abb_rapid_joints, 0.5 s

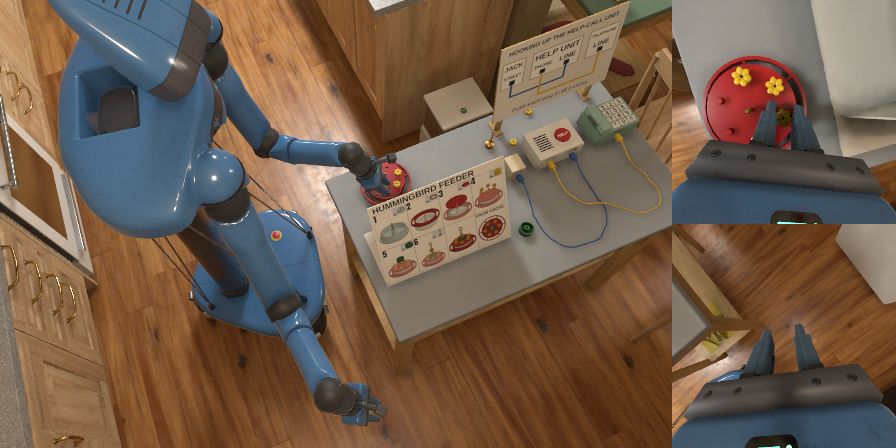R joints 73 28 95 22 -106 135, 320 -714 145, 42 -13 -90, -31 -95 0, 31. L joints -36 12 104 -10 -92 -160, 510 -47 65, 44 -10 -89, -23 -97 -1, 23. Torso joints 642. Base. Camera 297 -891 1690, 2 42 -91, 98 -20 -7
T_ROB_R: MoveAbsJ [72.6,28.2,94.7,21.9,-105.9,134.5], vmax, fine, tool0;
T_ROB_R: g_MoveTo 30.5;
T_ROB_L: MoveAbsJ [-35.8,11.7,104.5,-10.1,-91.5,-159.9], vmax, fine, tool0;
T_ROB_L: g_MoveTo 23.5;
Set_torso [641.6];
Set_base [0.0,0.0,0.0];

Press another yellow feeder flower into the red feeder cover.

T_ROB_R: MoveAbsJ [72.4,28.3,94.4,21.8,-105.9,134.6], vmax, fine, tool0;
T_ROB_L: MoveAbsJ [-35.6,11.5,102.9,-9.7,-89.9,-160.2], vmax, fine, tool0;
T_ROB_L: g_MoveTo 0.0;
Set_torso [640.8];
Set_base [0.1,0.2,0.0];
